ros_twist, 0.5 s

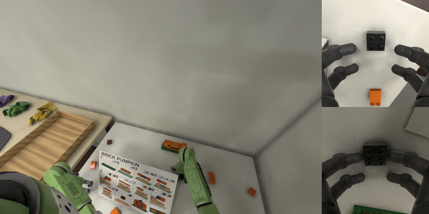R 425 -82 749, 0 1 -100, -16 99 1, 34, tips 19 -25 131, 18 26 131, -18 26 131, -18 -25 131. L 255 489 776, 0 0 -100, -13 99 0, 55, tips 18 35 135, 18 -36 135, -18 -35 135, -18 36 135. Base. Camera 114 12 1625, 72 9 -69, 13 -99 0

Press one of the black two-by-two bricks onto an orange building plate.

right_twist: {linear: {x: 0.000, y: 0.001, z: 0.003}, angular: {x: 0.00, y: 0.00, z: 0.00}}
right_gripper: {position: 0.014}
right_thumb: {thumb_x: 0.000, thumb_y: 0.004, thumb_z: -0.003}
right_index: {index_x: 0.000, index_y: -0.014, index_z: -0.005}
right_middle: {middle_x: 0.000, middle_y: -0.017, middle_z: -0.004}
right_ring: {ring_x: 0.000, ring_y: 0.015, ring_z: -0.004}
left_twist: {linear: {x: 0.000, y: 0.000, z: 0.000}, angular: {x: 0.00, y: 0.00, z: 0.00}}
left_gripper: {position: 0.055}
left_thumb: {thumb_x: 0.000, thumb_y: 0.000, thumb_z: 0.000}
left_index: {index_x: 0.000, index_y: 0.000, index_z: 0.000}
left_middle: {middle_x: 0.000, middle_y: 0.000, middle_z: 0.000}
left_ring: {ring_x: 0.000, ring_y: 0.000, ring_z: 0.000}
cmd_vel: {linear: {x: 0.000, y: 0.000}, angular: {z: 0.000}}
